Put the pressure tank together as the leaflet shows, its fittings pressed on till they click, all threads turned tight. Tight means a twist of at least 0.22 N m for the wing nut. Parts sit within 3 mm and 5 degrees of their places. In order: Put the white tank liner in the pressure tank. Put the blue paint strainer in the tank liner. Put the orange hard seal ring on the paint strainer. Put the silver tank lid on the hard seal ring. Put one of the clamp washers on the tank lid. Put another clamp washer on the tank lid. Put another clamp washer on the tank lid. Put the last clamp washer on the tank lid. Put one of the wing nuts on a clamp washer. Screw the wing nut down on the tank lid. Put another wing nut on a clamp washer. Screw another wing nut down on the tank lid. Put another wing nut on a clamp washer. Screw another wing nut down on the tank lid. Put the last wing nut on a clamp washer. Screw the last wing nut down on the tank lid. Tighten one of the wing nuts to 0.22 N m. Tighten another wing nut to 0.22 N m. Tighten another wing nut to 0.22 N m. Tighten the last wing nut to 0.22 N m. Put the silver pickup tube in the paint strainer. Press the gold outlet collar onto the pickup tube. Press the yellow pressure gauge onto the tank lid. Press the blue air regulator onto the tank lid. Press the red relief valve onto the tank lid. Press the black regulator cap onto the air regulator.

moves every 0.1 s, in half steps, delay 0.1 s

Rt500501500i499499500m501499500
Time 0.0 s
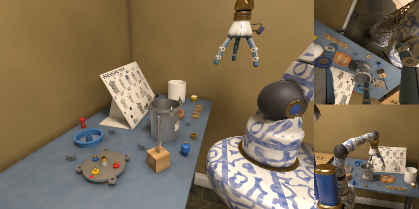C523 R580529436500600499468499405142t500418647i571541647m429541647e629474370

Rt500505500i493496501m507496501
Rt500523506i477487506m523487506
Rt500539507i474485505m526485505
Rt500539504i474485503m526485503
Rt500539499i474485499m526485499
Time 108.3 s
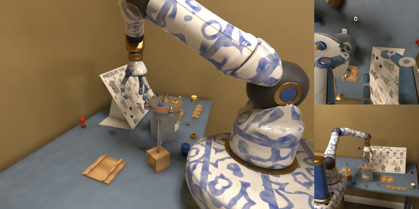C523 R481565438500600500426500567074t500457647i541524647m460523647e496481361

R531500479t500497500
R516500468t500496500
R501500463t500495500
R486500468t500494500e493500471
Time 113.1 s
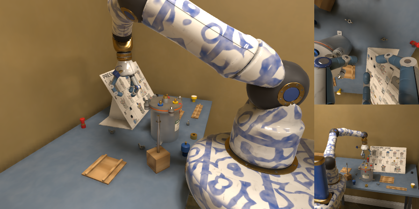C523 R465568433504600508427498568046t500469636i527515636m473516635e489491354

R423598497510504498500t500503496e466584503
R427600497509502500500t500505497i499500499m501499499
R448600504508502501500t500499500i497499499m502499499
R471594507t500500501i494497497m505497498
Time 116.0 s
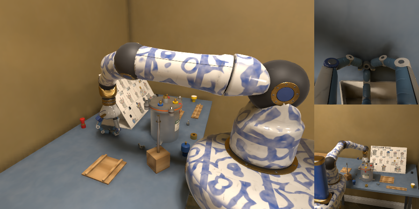C523 R447612435500600500429500571021t500481633i516509632m484509632e484519369

Rt500504500i496498500m504497500
Rt500504500i496498500m504498500
Rt500504500i501500500m500501500
Rt500505500i501500500
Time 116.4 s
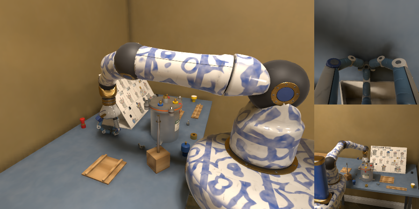C523 R447612435500600500429500571014t500485633i513507633m486508633e484519369

Rt500505500m500500499
Rt500500499i497499499m504497498
Rt500501498i493497497m507495496
Rt500502496i491495494m510494494
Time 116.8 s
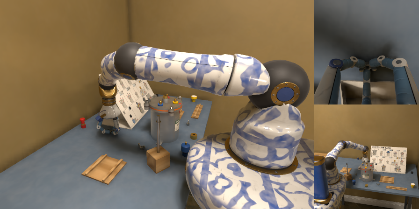C523 R447612435500600500429500571012t500487632i513507632m487507633e484519369

Ri492497495m509496495
R500494500503500499500
R498470495511500496500t500503498
R497438488521500492500
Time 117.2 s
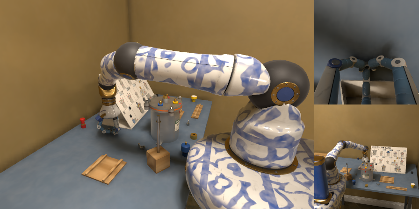C523 R447610434501600503429498571011t500487631i513505632m487506632e484518367

R496406485522500490500
R497384488517500492500e500444441
R511378496509496495500e507440459
R530382500502490496500
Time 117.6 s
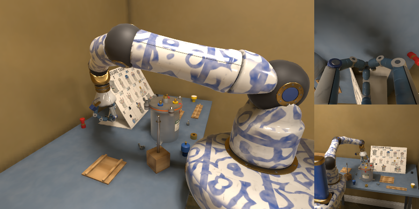C523 R447587432505599516428493569011t500487631i513505632m487506632e483505355

R560398507495478496500
R585412511493470497500
R601420514493466497500e538420499
R607426514493462497500t500503499i491499495e542426503
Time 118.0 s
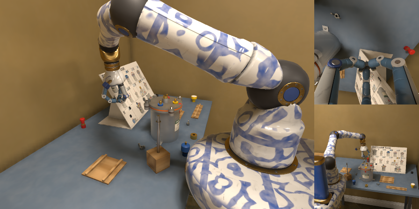C523 R463567434503599513416496554011t500487631i513505632m487506632e490488353

R614442515491460496500e547430512
R619460517491458496500e550436520
R625478518490456498500e552442527
R628490517490456498500e553450534
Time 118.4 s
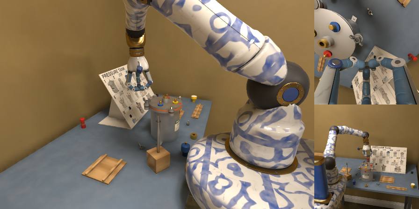C523 R488558438502600508404500526011t500488632i513506632m487507633e501473356

R628498517492456499500e553456538
R626500516492456499500e554462541
R618508515493458501500e551472544
R603514514495464502500
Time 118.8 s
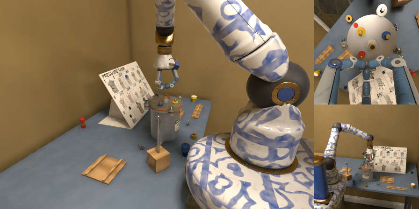C523 R515559441500600502400500495011t500488632i513506632m487507633e513465365

R574516511496474500500
R545512507498484499500
R521506503
hold
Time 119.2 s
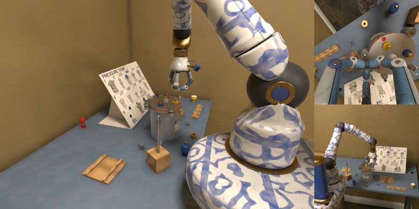C523 R526562442499600500402499481011t500488632i513506632m487507633e517463370

hold
hold
Rt500501499i491499495m509498495
hold
hold
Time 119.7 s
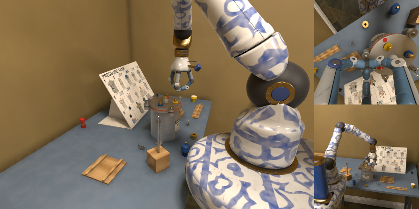C523 R526562442500600500402500481011t500487632i513506632m487507633e517463370

R505518498499498497500
R510536498500498496500
R506534501502500496500
R502522501
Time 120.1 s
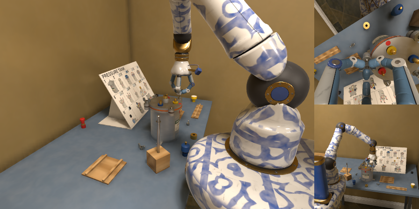C523 R528567442502600500402502480011t500487632i513506632m487507633e516465371

R501512498
hold
Ri490500495
hold
R499498502
R499490502
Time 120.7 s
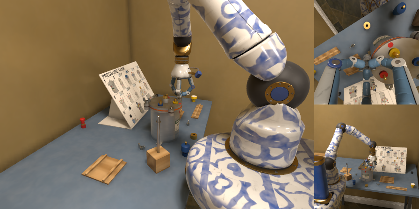C523 R528569442502600501402502481011t500487632i513506632m487507632e516466372

R499480502m509497494
R499480502m510496493
hold
Rm509496494
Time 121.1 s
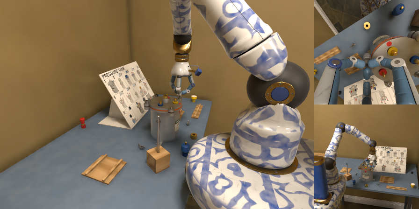C523 R528566442502600501402502481010t500488631i512505631m488508633e516465371

Rt500501500i493501496m507497495
Ri493501497
Rm508497494
Rm509496493
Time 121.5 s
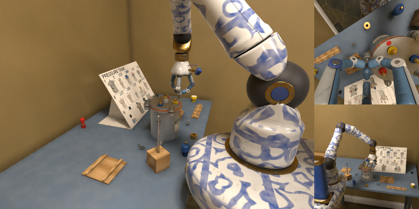C523 R528566442502600501402502481010t500488632i511505631m487508633e516465371

Rt500499500i495501498m508496494
R500500500m508497495
R497504501m508497494e490506498
R495508502503500499500m508496494
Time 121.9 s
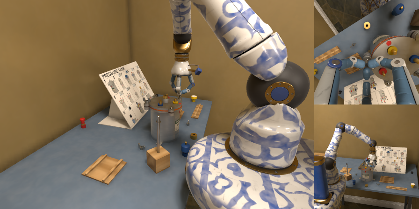C523 R528566442502600501402502481011t500487632i512505631m487507633e516465371

R495512502t500501499i497500499m504498497
R497514503t500502499i496500499m505498497
Rt500503498m505498497
R497510501i494500499m506497498
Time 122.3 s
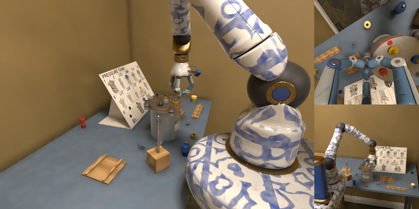C523 R527567443502600502402503481011t500486631i512504630m488507631e515466371

Rt500504498i493500498m506497497
hold
R497508501
R497498501
R497488501
R499488502
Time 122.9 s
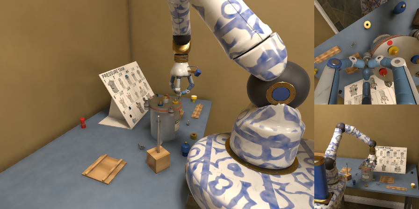C523 R527567443502600502402503481010t500487631i512504631m487507632e515465371

Ri494500497
hold
hold
hold
R501506498502500496500
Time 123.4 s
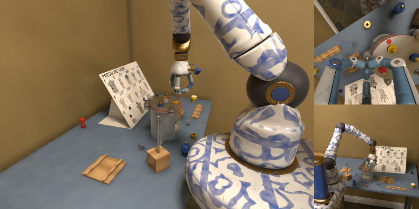C523 R527565443503600502402503481010t500488631i511505631m487507633e515465371

R502510496502500495500i493499496m507496495
R499512497
R501512498m508496495
hold
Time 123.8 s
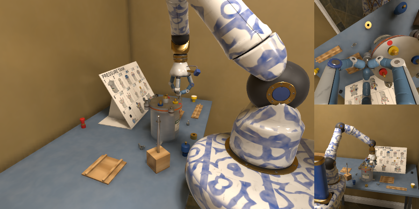C523 R527567443505600503402505481010t500488631i512505631m487507632e514466370

R500510500500500500500i493500497
Rm507496497
hold
R498508499
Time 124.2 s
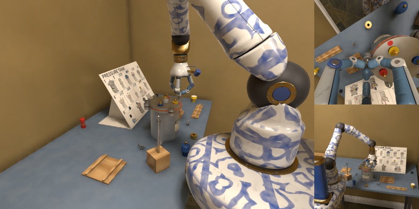C523 R527567443505600503402505481010t500487631i512505630m487507632e514466370

R498498499
R500488500
R500488500
Rm509496495
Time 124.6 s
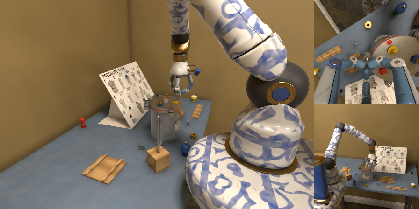C523 R527565443505600503402505481010t500488631i511505631m487507633e515465369

hold
Rm509497494
hold
hold
